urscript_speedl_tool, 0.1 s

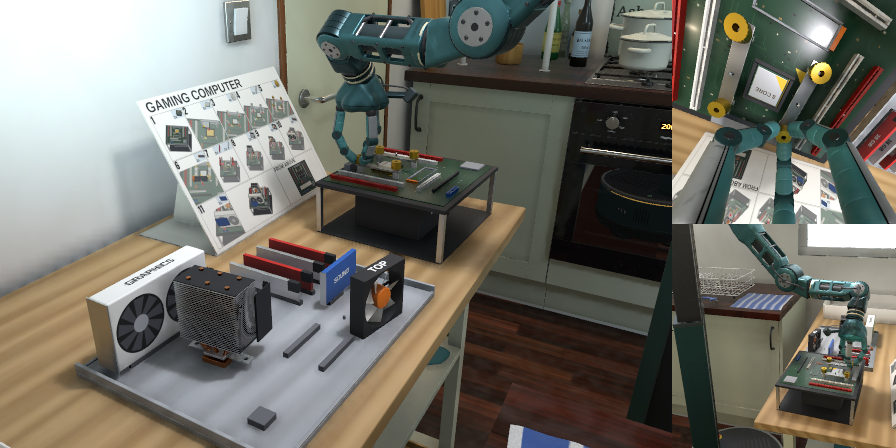R 48 348 1107, -1 100 0, -60 0 -80, 11, tips 0 -15 152, 12 7 152, -12 7 152. Base. Camera 488, 0 41 91, 100 0 0

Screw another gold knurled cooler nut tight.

speedl(in_tool([0.000, 0.000, 0.000, -0.05, -0.14, 1.99]), a=5)
rq_move(254)
set_thumb([0.000, 0.000, 0.000])
set_index([0.000, 0.000, 0.000])
set_middle([0.000, 0.000, 0.000])
set_base([0.000, 0.000, 0.00])
